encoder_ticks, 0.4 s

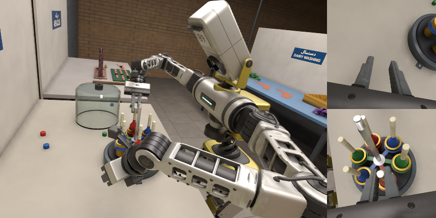R joints 113 72 -106 127 -60 55 -34, 358 -144 210, 9 64 -76, 99 -14 0, 12. L joints 96 68 -96 110 -72 51 -25, 474 202 172, 32 -56 -77, -87 -50 0, 30. Torso joints 332. Base. Camera 525 645 571, -32 -86 -39, -95 28 16
3338,2865,839,3495,1370,2679,1662,12,3143,2826,953,3294,1225,2633,1765,30,332,0,0,2048

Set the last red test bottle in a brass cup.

3320,2868,831,3499,1354,2665,1655,30,3142,2826,953,3294,1225,2633,1764,30,332,0,0,2048
